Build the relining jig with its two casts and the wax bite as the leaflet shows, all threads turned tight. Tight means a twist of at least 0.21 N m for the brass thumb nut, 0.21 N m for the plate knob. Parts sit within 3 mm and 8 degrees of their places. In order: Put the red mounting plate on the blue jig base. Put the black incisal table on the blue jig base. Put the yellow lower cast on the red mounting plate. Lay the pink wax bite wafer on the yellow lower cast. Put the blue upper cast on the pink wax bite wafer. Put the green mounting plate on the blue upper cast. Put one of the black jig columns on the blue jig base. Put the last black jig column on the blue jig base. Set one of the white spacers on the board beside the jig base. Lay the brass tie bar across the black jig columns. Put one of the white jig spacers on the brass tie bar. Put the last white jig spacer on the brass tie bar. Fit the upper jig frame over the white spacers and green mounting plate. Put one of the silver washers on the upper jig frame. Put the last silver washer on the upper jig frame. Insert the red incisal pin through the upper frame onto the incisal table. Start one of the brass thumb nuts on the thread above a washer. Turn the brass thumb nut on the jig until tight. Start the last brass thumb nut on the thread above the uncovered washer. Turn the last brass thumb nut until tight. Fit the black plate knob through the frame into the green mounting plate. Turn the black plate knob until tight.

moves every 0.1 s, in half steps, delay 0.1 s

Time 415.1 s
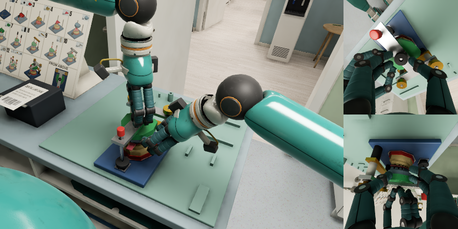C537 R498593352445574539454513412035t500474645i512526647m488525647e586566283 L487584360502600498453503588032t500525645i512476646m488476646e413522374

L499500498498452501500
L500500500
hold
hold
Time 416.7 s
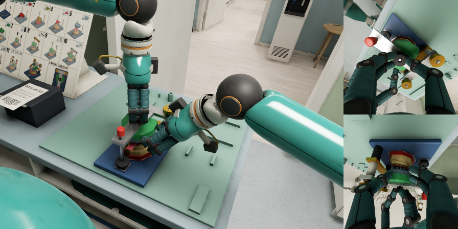C537 R498593352445574539454513412035t500473645i512526647m488525647e586566282 L487584360500600497491503600018t500518644i512484646m488481646e414526377

L502498499501608497500
L501498497501608497500
L501498497502608499500
L503498497500608500500t500473486i500521491m500523491
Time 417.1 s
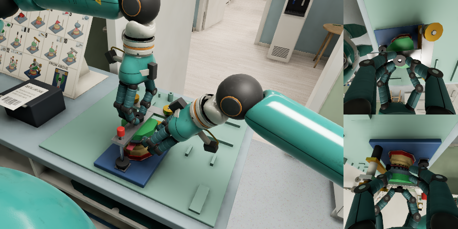C537 R498593352445574539454513412035t500474645i512526647m488525647e586566282 L487584360499600498564503577018t500518644i512484646m488481646e416531380

L501498497500606500500t500470483i500523489m500525489e512518508
Rt500500501 L501498497502606499500
L501498497502606499500t500472485i500521490m500523490
L499498498500608500500t500477489i500517493m500519493
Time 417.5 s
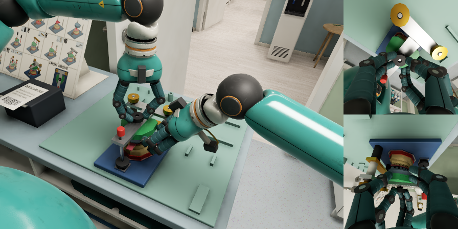C537 R498592352445574539454513412035t500474645i512526647m488525647e586566282 L487584360497600500600503509018t500518644i512484646m488481646e419536382

L499498498499606498500t500479490i500516493m500518493e505518507
L499498498499606498500i500516494
L499498498500606500500e499506503
L499500498502606499500e497496499
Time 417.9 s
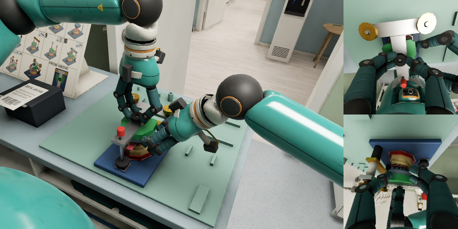C537 R498593352445574539454513412035t500473646i512526647m488525647e586566282 L487584360498600502577503436019t500518645i512484646m488481646e420541384

Rt500500499 L497498499502606499500
L498498501500606500500e497516508
L499500503498606501500e493502503
L499498503500608500500
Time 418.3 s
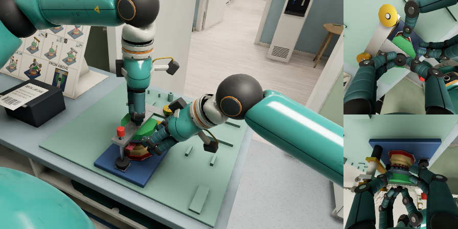C537 R498592352445574539454513412035t500473646i512526647m488525647e586566282 L487584359500600503509503400019t500518645i512484646m488481646e420542384

L498498501499608498500e494514507
L500500500499606498500e493504503
L500498500500606500500e496502502
L500498500500606500500
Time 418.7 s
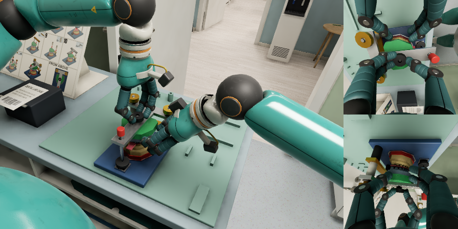C537 R498593352445574539454513412035t500473645i512526647m488525647e586566282 L487584360503600502435503424019t500518645i512484646m488481646e418543385

L501500502500596500500t500475488i500518492m500520492e503522507
L501498502500580500500t500472485i500521490m500523490
L502498499500548500500t500469483i500523489m500525489
L502498499500518500500
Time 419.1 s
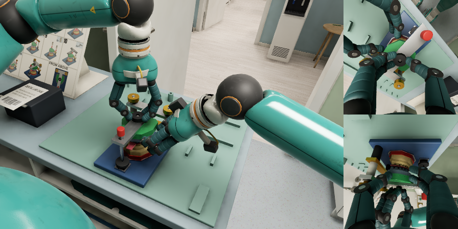C537 R498593352445574539454513412035t500473645i512526647m488525647e586566282 L487584360503600501402503483019t500518645i512484646m488481646e419547386

Rt500501501 L502498499
hold
Lt500476489i500517493m500519493
Lt500492497i500506498m500507498
L502498499500498500500t500501500i500499500m500499500
L502498499500496500500t500502500i500498500m500498500
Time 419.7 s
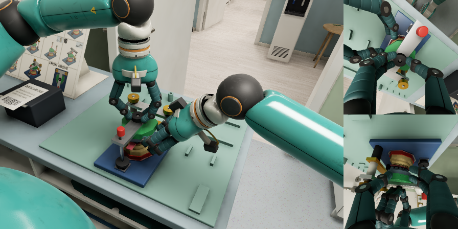C537 R498592352445574539454513412035t500473646i512526647m488525647e586566282 L487584360503600500400503491019t500519645i512484646m488481646e419548386

L502500499500494500500t500502500i500497500m500497500
Rt500500499 L502500499500486500500t500502500i500496500m500496500
L500500500500472500500t500501499i500497500m500498500
L500500500500440500500t500501499
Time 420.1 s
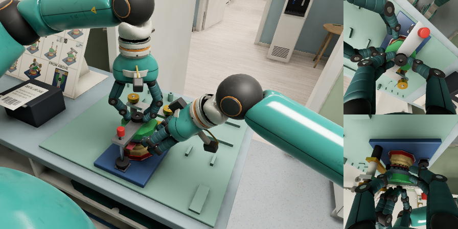C537 R498592352445574539454513412035t500473646i512526647m488525647e586566282 L487584360503600501401503486026t500523645i512481646m488478646e419547386

L500500500500412500500e493474492
L500500500500400500500
L502500499500396500500
L503500501500394500500i500499500
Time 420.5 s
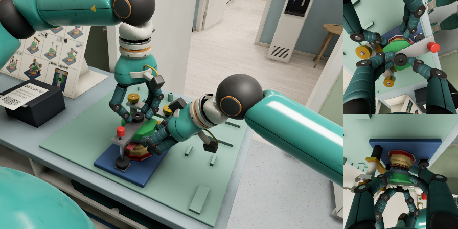C537 R498592352445574539454513412035t500473645i512526647m488525647e586566282 L487584360503600502424503435029t500524644i512479646m488477646e418543385

L501500502500394500500i500498500m500499500e495472489
L500500500499396498500t500501501i500497501
L500500500499394498500
L500500500498396501500t500501501e497476488
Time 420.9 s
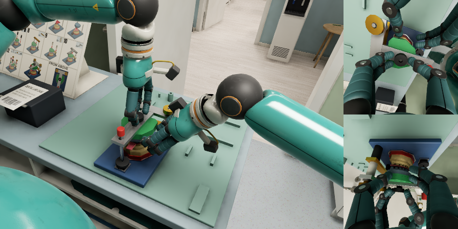C537 R498592352445574539454513412035t500473645i512526647m488525647e586566282 L487584360501600503492504400030t500524645i512477646m488477646e418537383

L501500502498396501500i500499500
L501500502500396500500t500501500m500499501
L500500500500394500500e497474486
L500500500500394500500
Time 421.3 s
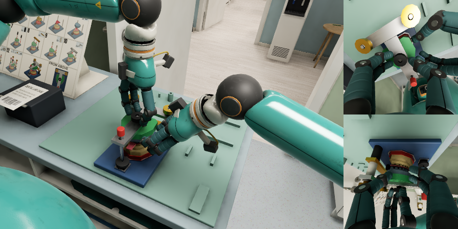C537 R498593352445574539454513412035t500473645i512526647m488525647e586566282 L487584360499600502564503423032t500525645i512476647m488476646e417533380

L501498502500396500500
L499500503500396500500
L498500501500396500500e495474483
L500500500500396500500
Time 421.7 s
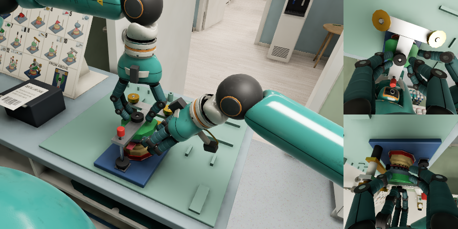C537 R498593352445574539454513412035t500473645i512526647m488525647e586566282 L487584360498600501599502490033t500526645i512476647m488475647e417528378

L500500500500394500500
L500500500498396501500
L498500501498396501500e494486491
L499500503500396500500e494492496
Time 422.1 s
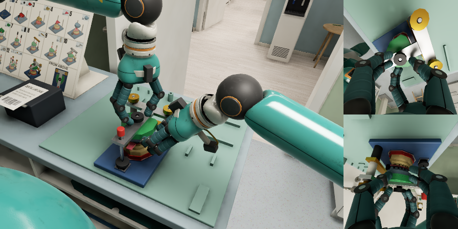C537 R498593352445574539454513412035t500473645i512526647m488525647e586566283 L487584360498600498578503563033t500526645i512476647m488475647e415523374

L498500501500396500500e494502502
L498500501500394500500
L498500501500394500500e494500500
L500498500500396500500e494506507
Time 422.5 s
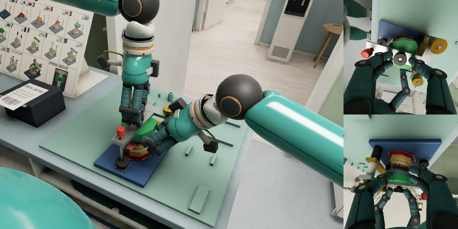C537 R498593352445574539454513412035t500473645i512526647m488525647e586566283 L487584361500600497512503599033t500526645i512476647m488475647e414522374

L500500500498396501500e495502504
L500500500498396501500
L499502498500396500500
L499500498500406500500
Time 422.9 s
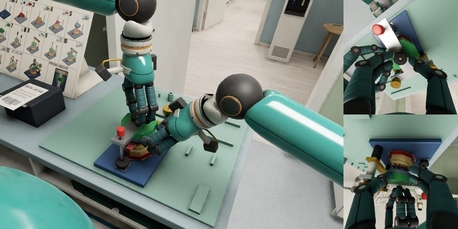C537 R498593352445574539454513412035t500473645i512526647m488525647e586566282 L487584361502600497439503579033t500526645i512476647m488475647e412521373

L499500498500420500500
L500500500500452500500
L500500500
hold
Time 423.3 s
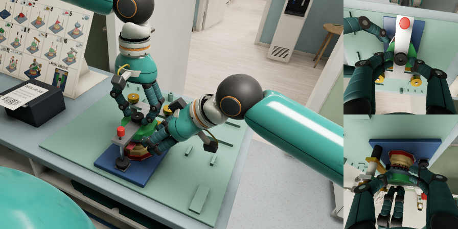C537 R498593352445574539454513412035t500473645i512526647m488525647e586566282 L487584360503600499406503535033t500526645i512476647m488475647e412517370

hold
L500498500500498500500t500495500i500505500m500506500
L499498498498496501500
Lt500495500i500505500m500506500
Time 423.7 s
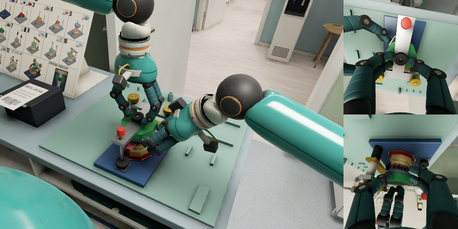C537 R498593352445574539454513412035t500473645i512526647m488525647e586566282 L487584360503600499406503533029t500523645i512478647m488478647e412517370

L500500500500502500500t500495500i500505500m500506500
L500500500500510500500t500495498i500504498m500505498
L500500500500524500500t500482493i500514495m500514495
L500500500500556500500t500471485i500522490m500522490
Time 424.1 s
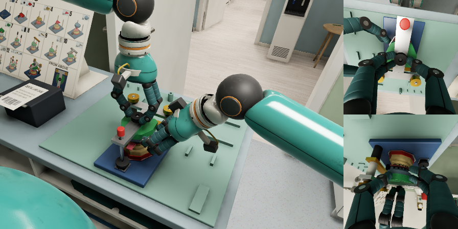C537 R498593352445574539454513412035t500473645i512526647m488525647e586566282 L487584360503600499407503537021t500520645i512482646m488483647e412517370

L502500499500588500500t500469482i500524489m500524488
L502500499500604500500t500468482i500525489m500526488e508526519
L504498498499606498500t500469483
L504498498499606498500
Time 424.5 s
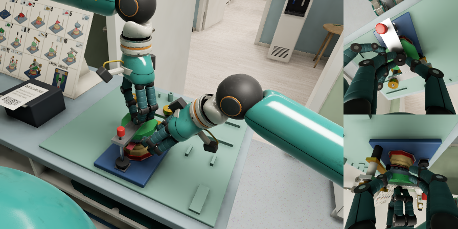C537 R498593352445574539454513412035t500474645i512526647m488525647e586566282 L487584360501600497448503585017t500518644i512483646m488484646e413522374

L504498498500606500500
Rt500500501 L503498497502606499500e512522513
L503498497499606498500
L503500497499606498500
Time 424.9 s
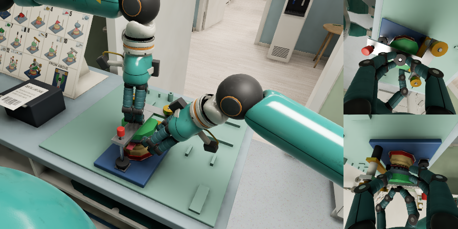C537 R498593352445574539454513412035t500474646i512526647m488525647e586566282 L487584360499600497523503597017t500518644i512483646m488484646e415528378

L503498497500606500500
L501498497502606499500e512518508
Rt500499500 L501498497501608497500
L501498497499606498500
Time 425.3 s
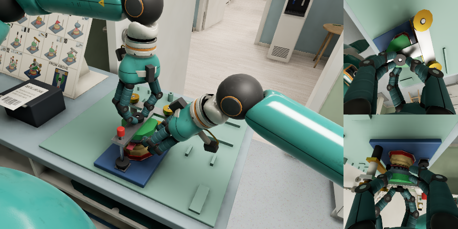C537 R498592352445574539454513412035t500474646i512526647m488525647e586566282 L487584360497600498585503553017t500518644i512483646m488484646e417533380

L501500497500606500500
L501500497500606500500e509518507
L499498498499606498500
L499498498499606498500
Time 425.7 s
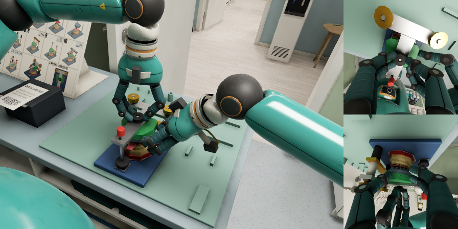C537 R498592352445574539454513412036t500473646i512526647m488525647e586566282 L488584360497600500597503477017t500518644i512483646m488484646e420538382

L499500498501606497500
Rt500501500 L499498498501606497500e499506503
Rt500501499 L500498500500606500500e496496500
L500498500500606500500
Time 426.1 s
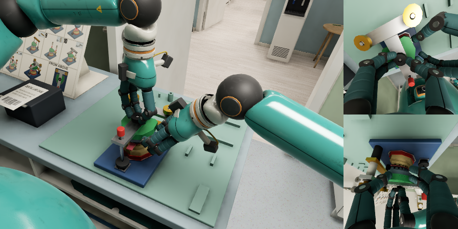C537 R498593352445574539454513412036t500473646i512526647m488525647e586566282 L487584360499600503553503415017t500518644i512483646m488484646e420542384

L500500500499606498500e494502502
L500500500499606498500e494498500
L500498500500606500500
L500498500500606500500e496512506
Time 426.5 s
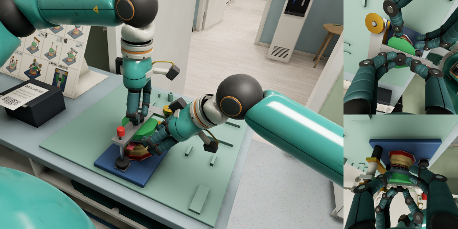C537 R498593352445574539454513412035t500473645i512526647m488525647e586566282 L487584359501600503478503403017t500518644i512484646m488484646e419542384

L501498502500606500500e492498501
L500498500499606498500
L501498502499604498500
L501500502500594500500e507520506
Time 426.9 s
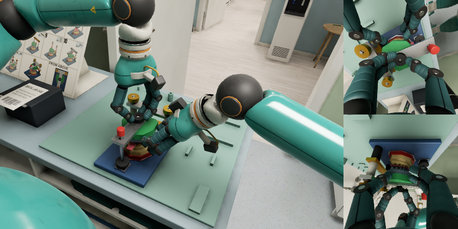C537 R498593352445574539454513412035t500473645i512526647m488525647e586566282 L487584360503600502416503447017t500518644i512484646m488484646e418544385

Rt500501501 L500500500500578500500
L502498499500548500500
hold
hold
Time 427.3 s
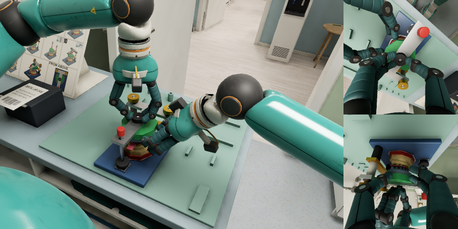C537 R498592352445574539454513412035t500473646i512526647m488525647e586566282 L487584360503600500400503491017t500518644i512484646m488484646e419548386

hold
Lt500483493i500513495m500514495
R500500500 Lt500501500i500501500m500501500
L502498499500496500500t500501500i500499500m500499500
L500500500500494500500t500502500i500497500m500497500
L500500500500486500500t500502500i500496500m500496500
Rt500501499 L500500500500472500500i500496500m500496500
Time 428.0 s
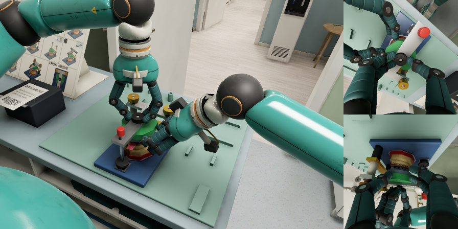C537 R498592352445574539454513412035t500474646i512526647m488525647e586566282 L487584360503600500401503489023t500522645i512482646m488482647e419548386

L500500500498440501500t500502500
Rt500500499 L499500498498412501500t500501499e494474491
Rt500499500 L500500500500398500500
L500500500500396500500i500499500m500498500
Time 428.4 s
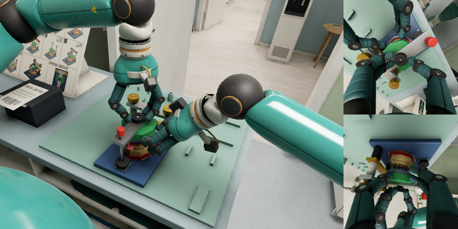C537 R498593352445574539454513412034t500474645i512526647m488525647e586566282 L487584360503600501413503450029t500524645i512478646m488478647e419545386

L500500500500394500500t500500501i500498500
L502500499500394500500t500501501m500498500e497472488
L502500499500396500500
L502500499500396500500i500499500
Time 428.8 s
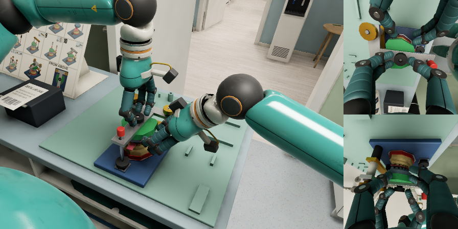C537 R498592352445574539454513412035t500474645i512526647m488525647e586566282 L487584360501600503473503404031t500524645i512477646m488476647e418539383

L500500500500396500500t500501500e499474487
L500500500498396501500
L500500500500394500500
L500502500500394500500e498474486
